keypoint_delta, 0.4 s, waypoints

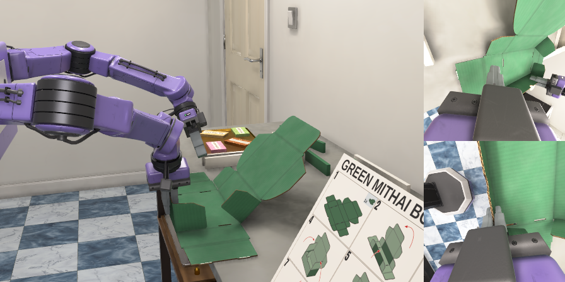R -113 494 1168, -1 96 29, 97 -6 22, 7. L -43 453 1467, 32 78 -54, -5 -56 -83, 0. Base. Camera 539, -1 27 96, 100 3 0

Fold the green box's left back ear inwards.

R501502499506500502493501499 L507523528535477497525488500 B500500499
